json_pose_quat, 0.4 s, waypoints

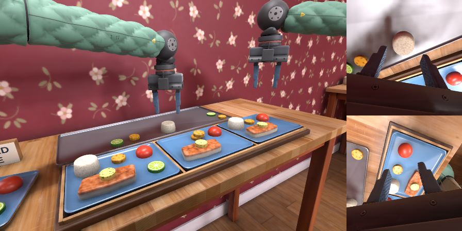R 585 -447 1012, 0 0 -100, -85 -53 0, 49. L 735 -144 941, 0 0 -100, -63 -78 0, 62. Camera 194 133 1115, 83 -46 -31, -50 -87 -5
{"right": {"position": [0.585, -0.447, 1.012], "rotation": [0.001, -0.874, 0.487, 0.001], "gripper": 0.049}, "left": {"position": [0.735, -0.144, 0.941], "rotation": [0.001, 0.943, -0.332, -0.002], "gripper": 0.062}}

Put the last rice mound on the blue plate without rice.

{"right": {"position": [0.585, -0.447, 1.011]}, "left": {"position": [0.734, -0.142, 0.886]}}
